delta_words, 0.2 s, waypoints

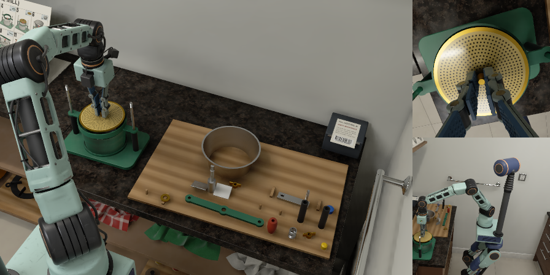R -297 1044 1152, 1 100 0, 94 -1 -35, 11. Base. Camera 2013, 2 71 71, 100 -2 0

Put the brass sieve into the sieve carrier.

R left 1 down 4 near 1 tipaway 0 close 11 B500500500
